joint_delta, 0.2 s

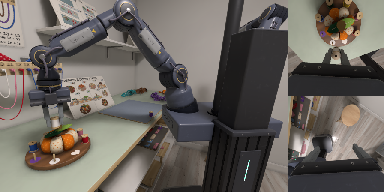R joints 9 7 -2 88 -20 82 -9, 407 -367 372, 0 0 -100, 0 -100 0, 110. L joints 115 28 6 75 5 59 -83, -102 685 169, 1 -1 -100, 48 -88 1, 27. Torso joints 577. Base. Camera -573 421 378, 97 -12 -23, -11 -99 3

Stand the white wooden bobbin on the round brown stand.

R500500500501499499500500 L509564502479493453484473 B500500500
